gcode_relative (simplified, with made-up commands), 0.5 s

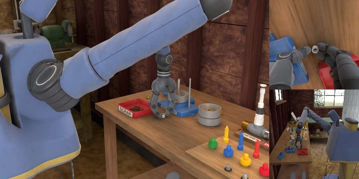R 590 -159 22, 1 0 -100, -94 34 0, 19, tips 0 -21 177, 15 20 178, -15 20 178. Base. Camera -262 -1198 594, 53 79 -32, 83 -56 -2

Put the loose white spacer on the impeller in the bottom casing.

G91 G1 X0.0 Y0.0 Z0.0 A0.0 B0.0 C0.0 S0.0
M100 (thumb) 0.0 2.7 0.1
M100 (index) 0.0 -3.3 0.3
M100 (middle) 0.0 -0.9 0.2
